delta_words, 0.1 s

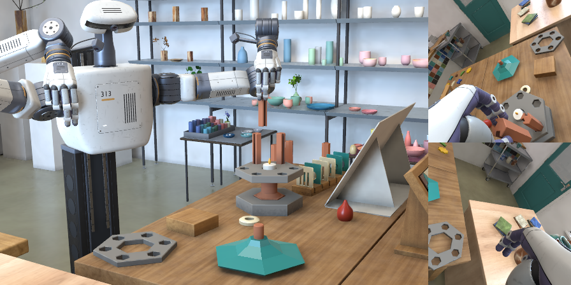R -356 228 1401, 0 100 0, 29 0 -96, 67, tips 15 6 124, 24 88 125, 7 88 126, -10 41 66, -21 39 59. L 142 228 1753, 0 100 0, 8 0 100, 20, tips 15 -28 124, 24 -63 125, 6 -62 125, -10 -43 56, -22 -42 51. Base. Camera 547, 0 21 98, 100 2 0

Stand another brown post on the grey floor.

R right 0 open 1t500500500i500500500m500500500r500500500l500500500 L left 30 up 6 near 47 tipnear 1 ccw 1 close 14t501486496i499507498m500506498r500500500l500500500
